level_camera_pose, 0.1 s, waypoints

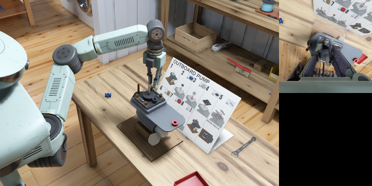R 66 721 971, 0 100 -1, 86 -1 -50, 19. Base. Camera 1008, 0 63 78, 100 0 0
R516680493500600499586499450019 B500500500

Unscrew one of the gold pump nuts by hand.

R515686494500600500586500450019 B500499500
